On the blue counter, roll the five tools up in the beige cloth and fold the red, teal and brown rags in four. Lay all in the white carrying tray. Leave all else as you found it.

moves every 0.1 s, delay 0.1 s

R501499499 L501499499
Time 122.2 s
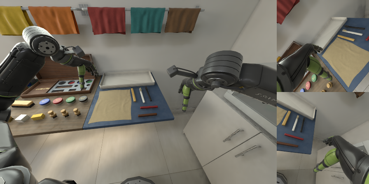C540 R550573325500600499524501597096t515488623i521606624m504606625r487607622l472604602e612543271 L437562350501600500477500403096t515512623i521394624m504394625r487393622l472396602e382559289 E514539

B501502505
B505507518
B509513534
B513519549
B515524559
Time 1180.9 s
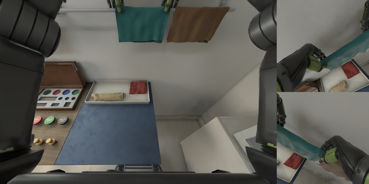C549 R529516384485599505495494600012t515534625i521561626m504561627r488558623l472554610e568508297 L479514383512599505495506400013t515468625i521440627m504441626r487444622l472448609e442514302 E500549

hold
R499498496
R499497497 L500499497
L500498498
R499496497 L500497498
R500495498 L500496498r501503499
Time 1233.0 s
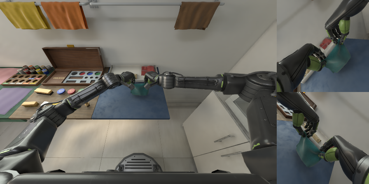C549 R512611368483594530461465585002t517537626i522553626m504554626r487547622l472549610e597553300 L486610368517594530459535416003t516459622i521442625m504441624r488445622l473443609e405590291 E500549

R476478513505500500500 L476479514504500500500
R481482511e481492510 L480483512503500500500e494493500
R486487508502500500500e485492507 L486487508502500500500e493492500
R492492504 L492492504e495493500
L498497500501500500500e498497500
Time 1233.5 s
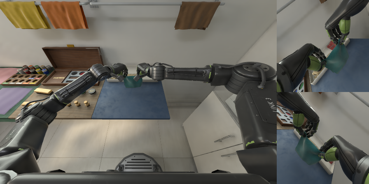C549 R501601375483592536461460583002t517538626i522554626m504555626r487547622l472549610e587548306 L475599376518592536459540418003t516459622i521442625m504441624r488445622l473443609e399584290 E500549

L501499499
hold
hold
hold
R501500499 L501499499
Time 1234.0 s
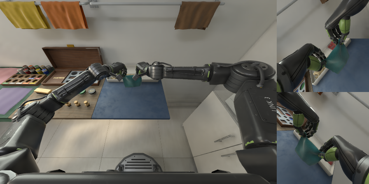C549 R500600376483591537461460583002t517538626i522554626m504555626r487547622l472549610e586548306 L474599376518591537459541419003t516459622i521442625m504441624r488445622l473443609e398583290 E500549

hold
hold
R501499499 L501499499
hold
hold
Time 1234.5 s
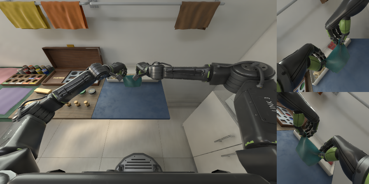C549 R500601376483591537461460583002t517538626i522554626m504555626r487547622l472549610e586548306 L474599376518591537459541419003t516459622i521442625m504441624r488445622l473443609e399583290 E500549

hold
hold
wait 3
B504500500
B511500500
B521500500
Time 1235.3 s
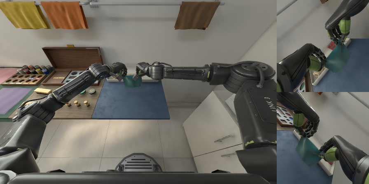C549 R500600376483591537461460583002t517538626i522554626m504555626r487547622l472549610e586549307 L474599376518591537459541419003t516459622i521442625m504441624r488445622l473443609e399583291 E500549

B530500500
B537500500
B544500500
B549499499
B551499499
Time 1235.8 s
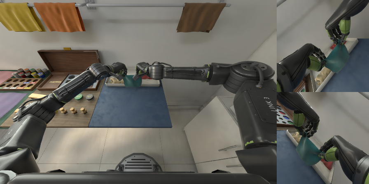C549 R500601377483592537461460583002t517538626i522554626m504555626r487547622l472549610e586549307 L474599377518591537459541419003t516459622i521442625m504441624r488445622l473443609e399583291 E500549

B552500500
B552500500
B549500500
B545500500
R501498498 B538500500
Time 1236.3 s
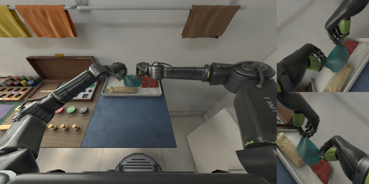C549 R500601376483592537461460583002t517538626i522554626m504555626r487547622l472549610e586548306 L474599376518591537459541418003t516459622i521442625m504441624r488445622l473443609e399583290 E500549

B531500500
B522500500
B513500500
hold
hold
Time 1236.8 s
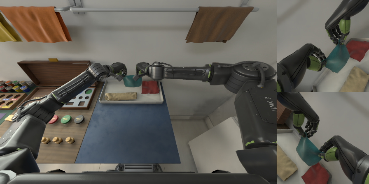C549 R500601375483592537461460583002t517538626i522554626m504555626r487547622l472549610e586548305 L474599375518591536459541418003t516459622i521442625m504441624r488445622l473443609e398583289 E500549

B500500500
hold
hold
hold
hold
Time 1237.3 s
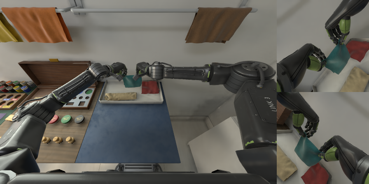C549 R500601376483591537461460583002t517538626i522554626m504555626r487547622l472549610e586548306 L474599376518591537459541418003t516459622i521442625m504441624r488445622l473443609e399583290 E500549

hold
hold
hold
hold
hold
